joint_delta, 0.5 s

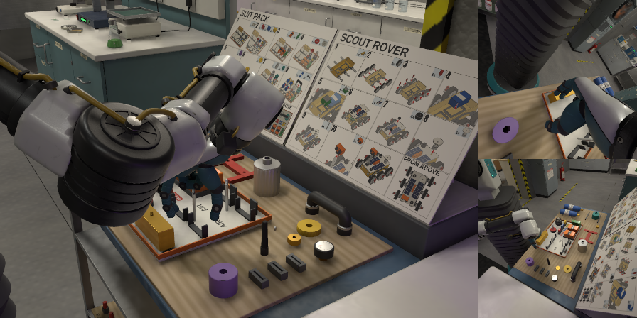R joints -3 62 104 99 -92 -88, 314 -387 96, 1 0 -100, -21 98 0, 59, tips 15 10 124, 23 84 126, 6 83 125, -10 40 66, -21 39 60. Torso joints 445. Base. Camera -321 -795 535, 81 41 -42, 45 -89 0

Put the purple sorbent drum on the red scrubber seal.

R494507376472384240501t500500500m500501500r500500500l500500500 B500500500
